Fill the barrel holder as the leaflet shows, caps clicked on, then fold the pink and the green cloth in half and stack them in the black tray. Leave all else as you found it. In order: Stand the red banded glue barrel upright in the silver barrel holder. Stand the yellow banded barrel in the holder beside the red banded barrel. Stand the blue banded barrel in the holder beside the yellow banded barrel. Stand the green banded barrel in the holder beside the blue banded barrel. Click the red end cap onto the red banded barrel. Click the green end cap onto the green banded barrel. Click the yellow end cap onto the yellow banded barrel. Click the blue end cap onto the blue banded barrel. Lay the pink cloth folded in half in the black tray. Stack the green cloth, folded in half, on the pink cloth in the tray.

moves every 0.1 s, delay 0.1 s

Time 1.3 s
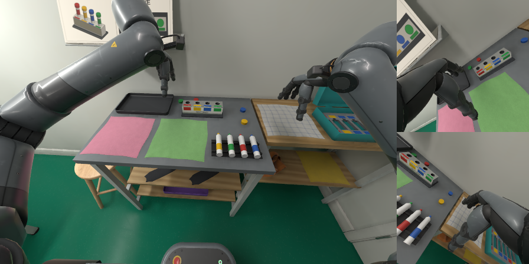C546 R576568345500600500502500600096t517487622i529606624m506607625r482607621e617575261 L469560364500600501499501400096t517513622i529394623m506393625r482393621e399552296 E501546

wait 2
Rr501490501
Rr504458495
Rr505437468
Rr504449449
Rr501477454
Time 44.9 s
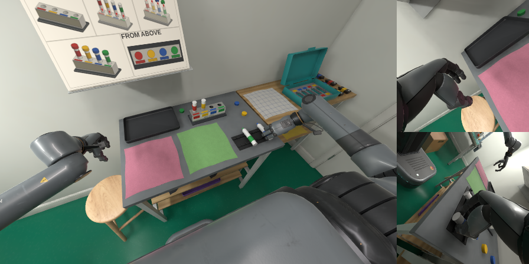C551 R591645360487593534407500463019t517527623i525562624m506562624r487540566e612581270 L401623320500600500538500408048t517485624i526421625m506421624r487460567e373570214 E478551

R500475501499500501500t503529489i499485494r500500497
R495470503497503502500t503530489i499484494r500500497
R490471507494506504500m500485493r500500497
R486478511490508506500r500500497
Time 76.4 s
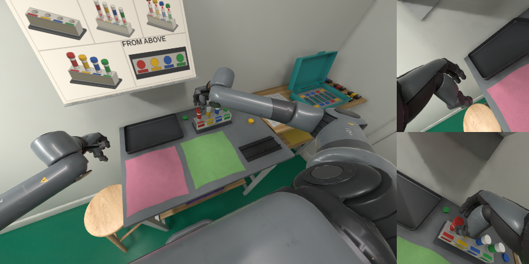C551 R498612380485599497464498593035t516521624i526573624m506572624r486542557e591573310 L401623320500600500538500408048t517485624i526421625m506421624r487460567e373570214 E478551

R466513469500502498500r500499505e482515508
R467526475501503496500r500499505e476522508
R477538493502505493500r500499504e472523508
R487544512502507491500r500499503
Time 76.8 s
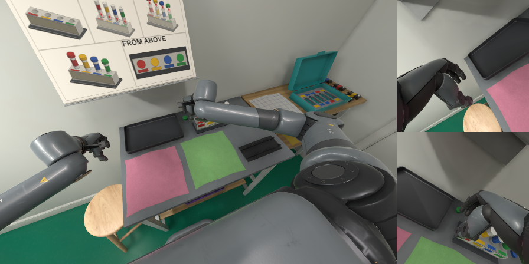C551 R485620369490599498468499595042t516517624i526576624m506576624r487541564e584579313 L401623320500600500538500408048t517485624i526421625m506421624r487460567e373570214 E478551

R492540528501506492500
R492532539501505494500
R491523547502503496500
R490516548
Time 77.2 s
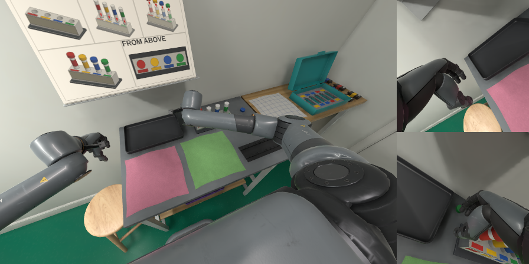C551 R481636383501600499476501597042t516517624i526576624m506576624r487540566e570586317 L401623320500600500538500408048t517485624i526421625m506421624r487460567e373570214 E478551

R492510537
R496507524e484496506
R498504513
R499502507
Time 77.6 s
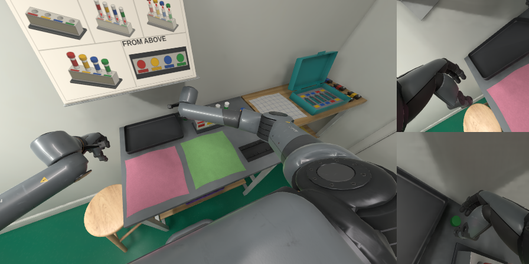C551 R478641397502600500477500597042t516517624i526576624m506576624r487540566e558586321 L401623320500600500538500408048t517485624i526421625m506421624r487460567e373570214 E478551

R500501503
R500501502
hold
hold
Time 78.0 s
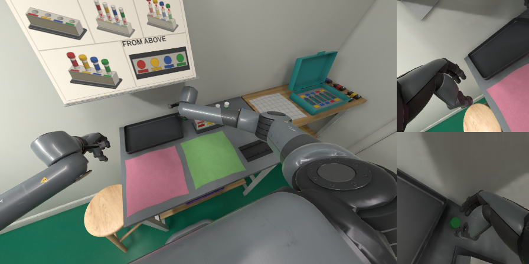C551 R478641398501600500477500597042t516517624i526576624m506576624r487540566e557585321 L401623320500600500538500408048t517485624i526421625m506421624r487460567e373570214 E478551

hold
R500508502
R500517503t500503500i500498500m500497500
R500520502500501499500t500505500i500496500m500495500
R500517500t500505500i500496500m500495500
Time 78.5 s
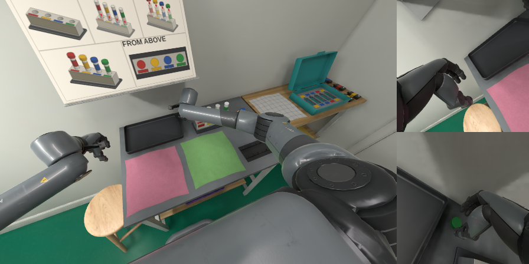C551 R478645399501600500477500597041t516518624i526575624m506575624r487540566e556587321 L401623320500600500538500408048t517485624i526421625m506421624r487460567e373570214 E478551

R501510500500500500500t500504500i500496500m500495500
R500502500t500504500i500496500m500495500
R500500500t500504500i500496500m500495500
R500501500t500504500i500496500m500495500
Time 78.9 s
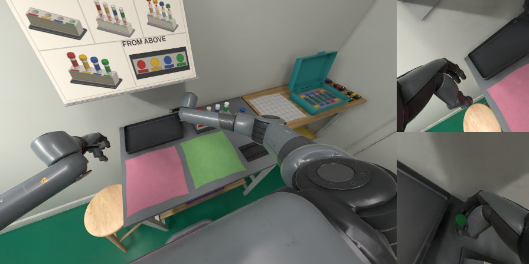C551 R478649399502600500477500597030t517523624i526570624m506569625r487540566e554588320 L401623320500600500538500408048t517485624i526421625m506421624r487460567e373570214 E478551

Rt501500500i500496500m500495500
Rt501506499i500498500m500498499
Rt502519495i499493498m500493497r500500498
Rt503530490i499488496m500488494r500500497
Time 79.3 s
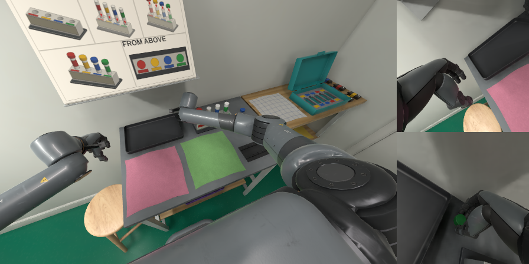C551 R478649399502600500477500597027t517523624i525567625m506565625r487540566e554588320 L401623320500600500538500408048t517485624i526421625m506421624r487460567e373570214 E478551

R500499500t503532488i499485495m500486494
R501488500i499483495m500485493r500500497
R504476502r500500497
R518473506501500500500
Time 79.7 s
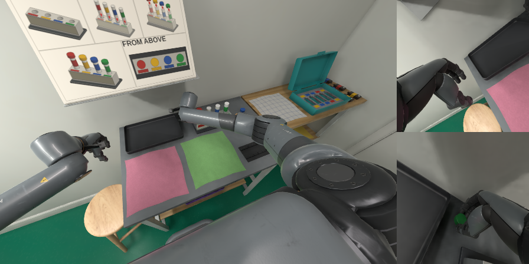C551 R478648399502600500477500597023t516527623i525568624m506565624r487540563e555588320 L401623320500600500538500408048t517485624i526421625m506421624r487460567e373570214 E478551

R532477510502500499500r500500497
R543482513503501498500e532487498
R548484515503501499500e533485497
R548482514504501499500t505530489r500501498
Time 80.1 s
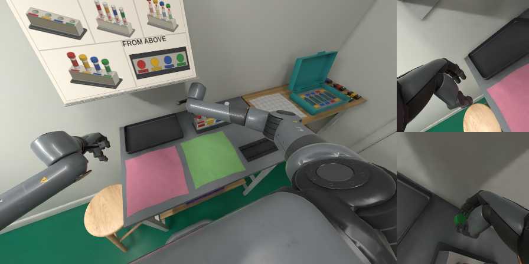C551 R490637403503600504478497597023t516527623i525567624m506565624r487540559e565583320 L401623320500600500538500408048t517485624i526421625m506421624r487460567e373570214 E478551

R546477510505500498500
R544472506505501497500
R542467503506501498500r500501499
R538463499507501498500
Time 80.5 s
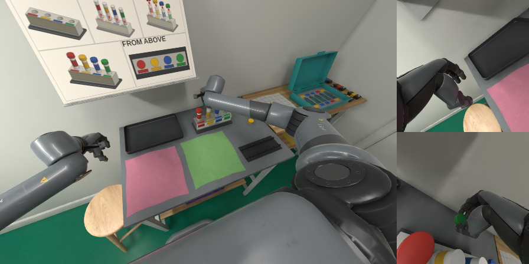C551 R511627408506599511478491597023t516527623i525567624m506565624r487541558e580577317 L401623320500600500538500408048t517485624i526421625m506421624r487460567e373570214 E478551

R536461495507501497500
R535461492507501497500e530471484
R533465487506501497500
R527483477503501498500
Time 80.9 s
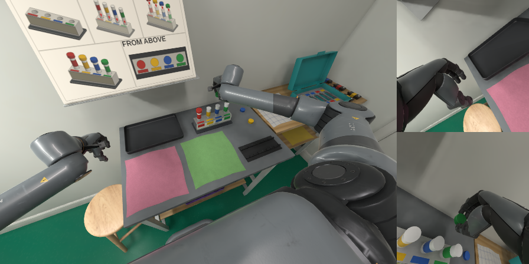C551 R527611406510597522479481596023t516527623i525567624m506565624r487542557e594566310 L401623320500600500538500408048t517485624i526421625m506421624r487460567e373570214 E478551

R519504471
R510515478
R503516489499500501500
R500512497
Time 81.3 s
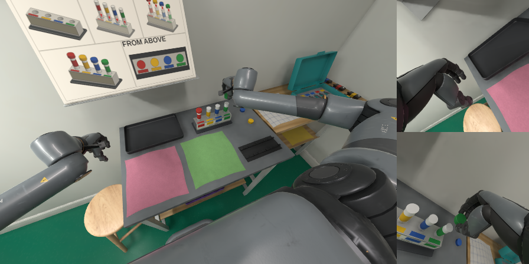C551 R536609397512596525479478595023t516527623i525567624m506565624r487542557e603559302 L401623321500600500538500408048t517485624i526421625m506421624r487460567e373570215 E478551

R500507499
R500503499
R500502499
hold
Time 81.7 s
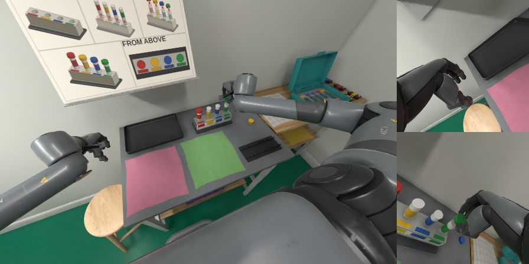C551 R536612395511596524479478595023t516527623i525567624m506565624r487542557e604560301 L401623320500600500538500408048t517485624i526421625m506421624r487460567e373570214 E478551

hold
hold
hold
R501505498
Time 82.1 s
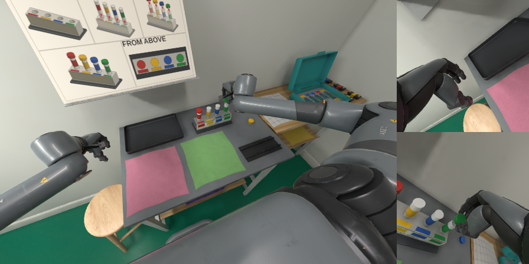C551 R536613395511596524479479595023t516527623i525567624m506565624r487542557e603560301 L401623320500600500538500408048t517485624i526421625m506421624r487460567e373570214 E478551

R501510497501500501500
R501511498
R501508500
R502505504
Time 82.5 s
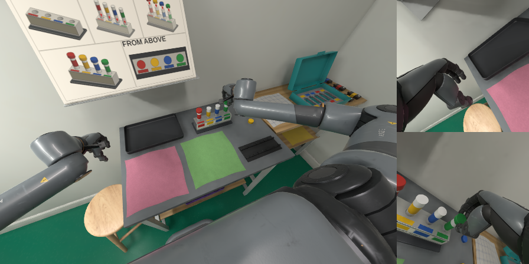C551 R536616395510596525480477595023t516527623i525567624m506565624r487542557e604562300 L401623320500600500538500408048t517485624i526421625m506421624r487460567e373570214 E478551

R503502507499500500500
R502501506493500503500
R502502504488500505500
R502503503485500507500
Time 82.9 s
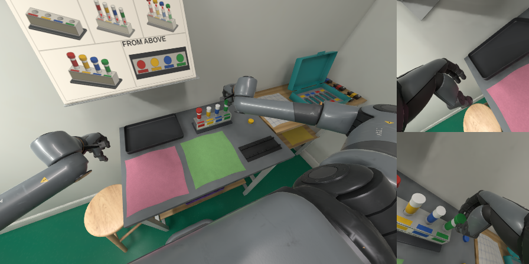C551 R537618397507598518480484597023t516527623i525567624m506565624r487542557e603562301 L401623320500600500538500408048t517485624i526421625m506421624r487460567e373570214 E478551

R501504502485500507500
R500502501491500504500
hold
hold
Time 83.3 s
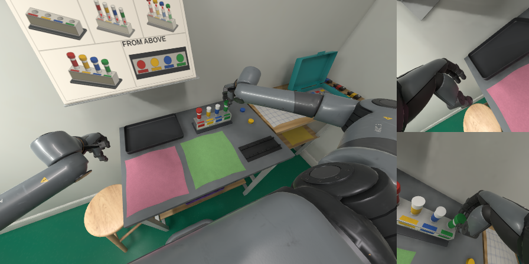C551 R537619397500600502481498598023t516527623i525567624m506565624r487542557e601560304 L401623320500600500538500408048t517485624i526421625m506421624r487460567e373570214 E478551

hold
hold
R500501500
R500502500
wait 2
R500508500
R500513499
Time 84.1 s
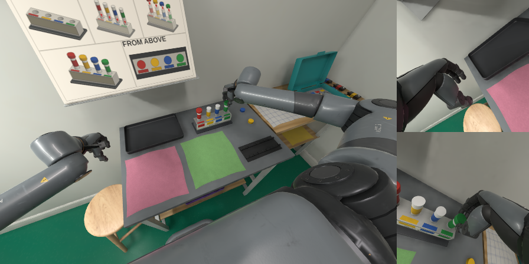C551 R537619397500600502481498598023t516527623i525567624m506565624r487542557e601561304 L401623321500600500538500408048t517485624i526421625m506421624r487460567e373570214 E478551

R501516498
R501518499
hold
R501513500
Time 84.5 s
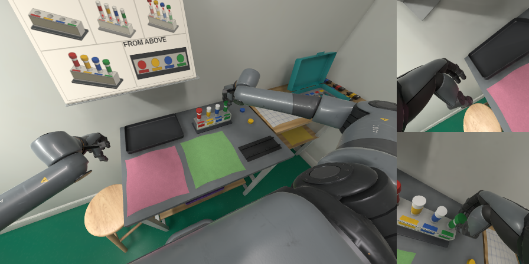C551 R537620398500600503481496598023t516527623i525567624m506564623r487542557e601562305 L401623321500600501538501408048t517485624i526421625m506421624r487460567e373571216 E478551

R502503499
R502492499e501490501
R501489500
R500489500
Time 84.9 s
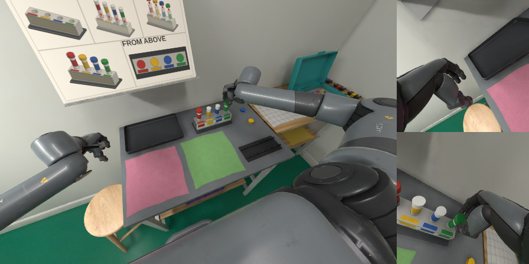C551 R537618397500600502481498598023t517527623i525567624m506565624r487542557e601560303 L401623320500600500538500408048t517485624i526421625m506421624r487460567e373570214 E478551

Rt504531488i499484495m500485494r500501499
hold
hold
hold
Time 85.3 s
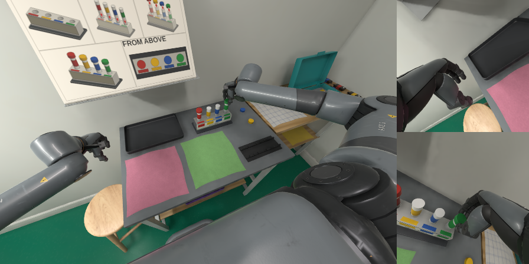C551 R537616397500600502481498598023t517527623i525567624m506565624r486543556e601558304 L401623320500600500538500408048t517485624i526421625m506421624r487460567e373570214 E478551

hold
hold
R500505500
R500510500t502524493i499488497m500489496
R500509499t501508498i500496499m500496499
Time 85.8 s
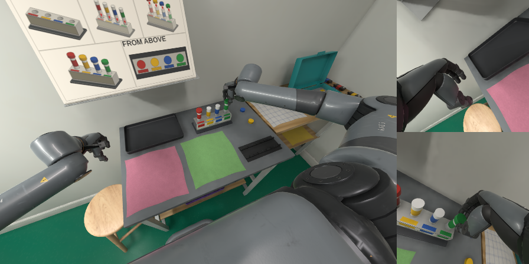C551 R537617397500600502481498598023t517527623i525567624m506565624r486543556e601559304 L401623320500600500538500408048t517485624i526421625m506421624r487460567e373570214 E478551

R500504499t500499500i500501500m500501500
hold
R500498500t500499500i500502500m500502500
R501488500t500498500i500502500m500502500
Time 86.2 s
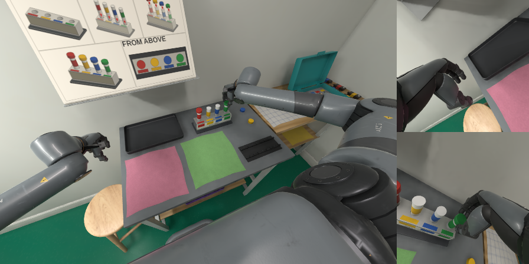C551 R537619397500600502481498598027t516525623i526569625m506567624r486543556e601560304 L401623320500600500538500408048t517485624i526421625m506421624r487460567e373570214 E478551

R504478500t500494500i501506500m500506500r500499502
R517479498500501500500t501492500i501508500m500508500r500499505
R533487495499502500500t501494500i500505500r500499506
R543500494499503500500t500498500i500501500r500499505
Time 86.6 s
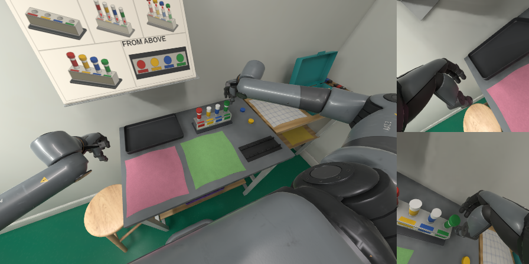C551 R540612396500600502481498598038t516520624i526575625m506572624r487542558e603555302 L401623320500600500538500408048t517485624i526421625m506421624r487460567e373570214 E478551

R546513494499503500500r500499505
R543523495499503499500m500501500r500499504
R540528495500503499500r500499503
R537532495500503500500
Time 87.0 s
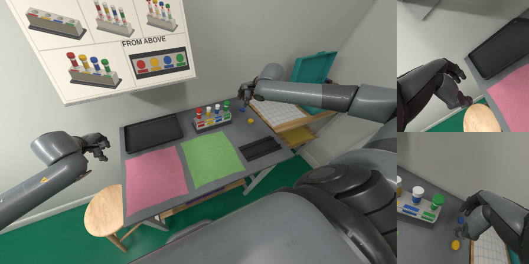C551 R559617394501600501485500599042t517517623i526576625m506576625r487541565e608547295 L401623320500600500538500408048t517485624i526421625m506421624r487460567e372570214 E478551

R534535495500502500500r500500501
R529536495499502499500
R523534496
R513527498
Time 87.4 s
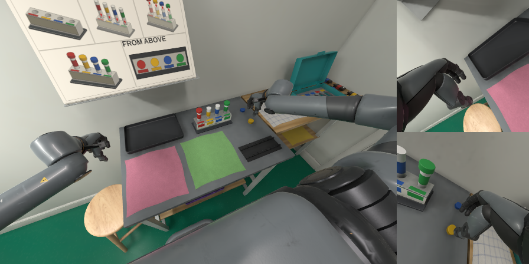C551 R574631392501600500489500599042t517518624i526576625m506576625r487540566e610548292 L401623320500600500538500408048t517485624i526421625m506421624r487460567e373570214 E478551

R505520499
R501511500
R500506500
R500503500
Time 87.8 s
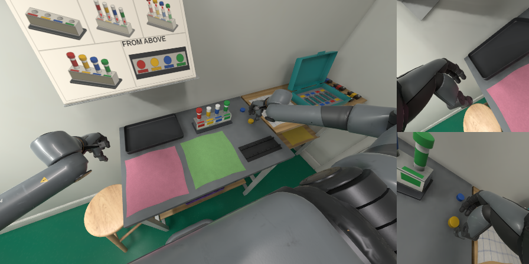C551 R577641392502600500489501599042t517518624i526576625m506576625r487540567e610554292 L401623320500600500538500408048t517485624i526421625m506421624r487460567e373570214 E478551

R500502500
R500501500
hold
hold
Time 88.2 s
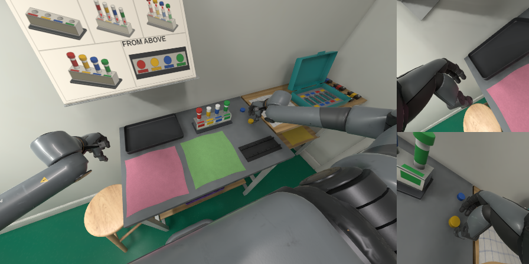C551 R578642392502600500490500599042t517518624i526576625m506576625r487540567e610555292 L401623320500600500538500408048t517485624i526421625m506421624r487460567e373570214 E478551

hold
hold
R499499500
hold
R500499500
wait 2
R498507500501500501500e499503502
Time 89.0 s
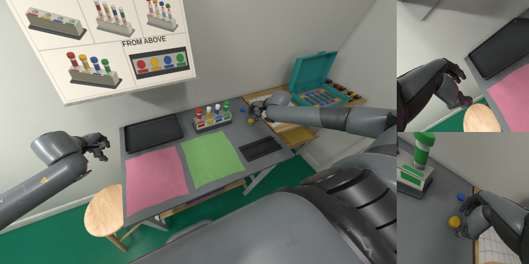C551 R577641392502600500490500599042t517518624i526576625m506576625r487540567e610555292 L401623320500600500538500408048t517485624i526421625m506421624r487460567e373570214 E478551

R497514501t500503500i500497500m500497500
R498516501501500501500t500505500i500495500m500495500
R499513500i500495500m500495500
R500507499t500504500i500495500m500495500
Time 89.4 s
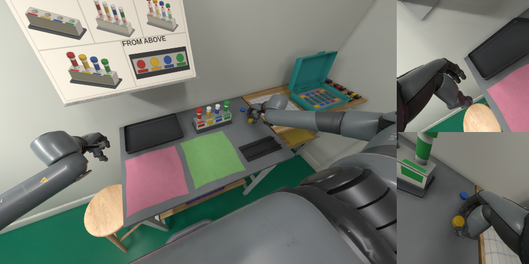C551 R576647392500600501489499599036t517521624i526572625m506573625r487540567e609558292 L401623320500600500538500408048t517485624i526421625m506421624r487460567e373570214 E478551

Rt500504500i500495500m500495500
R500500500t500504500i500495500m500495500
R500501500t500504500i500495500m500495500
Rt500499500i500500499m500495500
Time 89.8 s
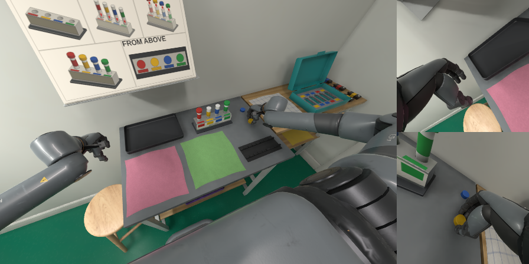C551 R577648392500600501490499599027t516524624i525567625m506567625r487540567e609559293 L401623320500600500538500408048t517485624i526421625m506421624r487460567e373570214 E478551

Rt501507499i500497499m500498499
Rt502520495i499491498m500493497r500500498
Rt503525492i499488497m500491495r500500497
R500498500t502523493
R500489500t502523493i499487496m500489496r500500497
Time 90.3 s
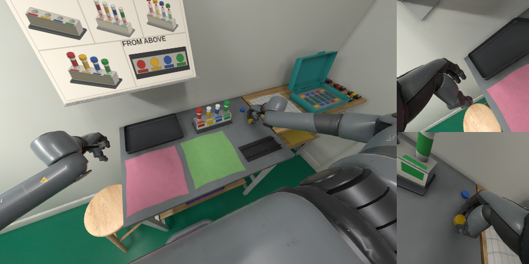C551 R577648392500600501490499599024t517526623i525567625m506565624r487540565e609559293 L401623320500600500538500408048t517485624i526421625m506421624r487460567e373570214 E478551

R497478499r500500497
R488472496501499500500t503523493
R477472491503497499500t503524492i499486496r500500497
R468475486504496498500
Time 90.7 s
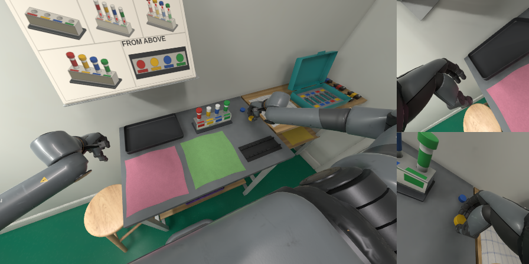C551 R574640391500600502489498599024t516526623i525567625m506565624r487540561e610553292 L401623320500600500538500408048t517485624i526421625m506421624r487460567e373570214 E478551

R461477485504495499500t503526492m500488495r500501497
R458478486504495499500t504528490i499484495m500486494
R457478487505495498500t504531488i499482494m500485493r500501498
R456478490505494498500r500501498
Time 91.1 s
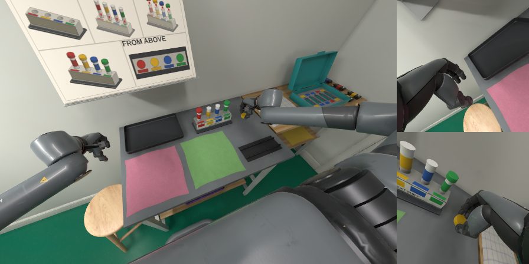C551 R558630385503600509482492598023t516526623i525567625m506565624r487541558e611548290 L401623320500600500538500408048t517485624i526421625m506421624r487460567e373570214 E478551

R455478494504494499500m500485494r500501499
R455479498504495499500r500501499
R455480501504495499500e490519517
R454480503504495499500
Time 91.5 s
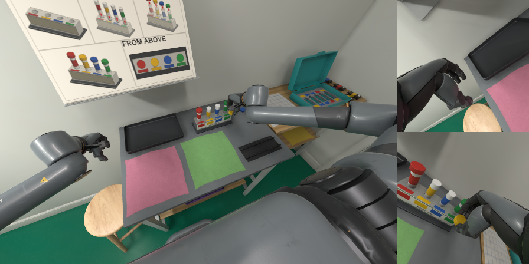C551 R539620383504599516474486596023t516527623i525567625m506565624r486542556e609553293 L401623320500600500538500408048t517485624i526421625m506421624r487460567e373570214 E478551

R454480505505495498500
R456482505505495498500
R460485504504495499500
R473493503503497500500
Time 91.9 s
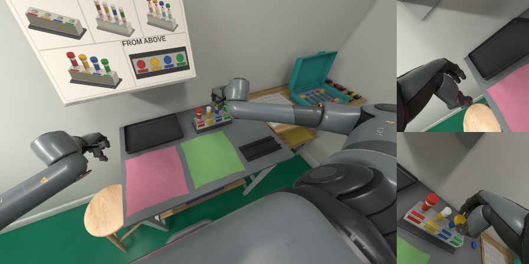C551 R519612384505597523467480592023t516527623i525567625m506565624r486543556e602563302 L401623320500600500538500408048t517485624i526421625m506421624r487460567e373570214 E478551

R487503502
R495505501501499500500
R498503500
R499502500
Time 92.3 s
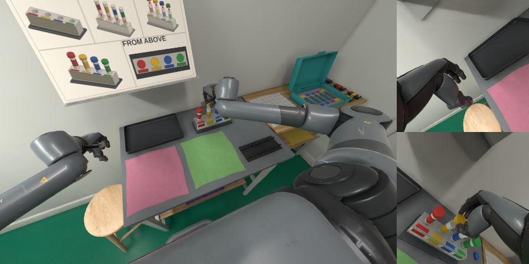C551 R512611386505597526464478591023t516527623i525567625m506565624r486543556e597568306 L401623320500600500538500408048t517485624i526421625m506421624r487460567e373570214 E478551

R499502500
R499501500
hold
hold
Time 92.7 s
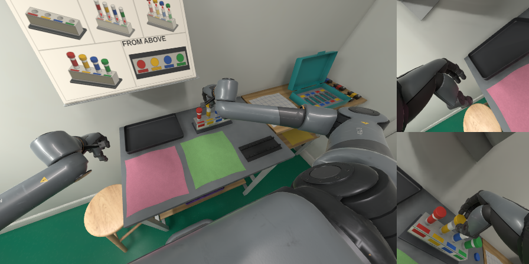C551 R511612386505597526464478590023t516527623i525567625m506565624r486543556e597569306 L401623320500600500538500408048t517485624i526421625m506421624r487460567e373570214 E478551

R501507499501500499500
R501514498
R500514499
R500510500
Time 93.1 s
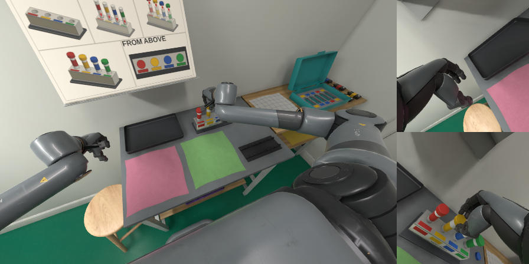C551 R511616385506596526464477590023t516527623i525567625m506565624r486543556e597570306 L401623320500600500538500408048t517485624i526421625m506421624r487460567e373570214 E478551

R501505503
R502502506499500500500
R502501507493500502500
R502502505487500503500
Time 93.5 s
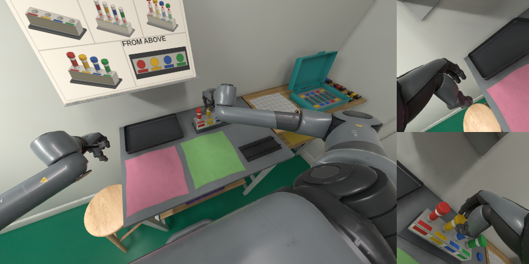C551 R512618387506597525464479591023t516527623i525567625m506565624r486543556e596572306 L401623320500600500538500408048t517485624i526421625m506421624r487460567e373570214 E478551

R501504503484500504500
R501505502484500504500e495491508
R501505502490500502500e496493506
R501504501
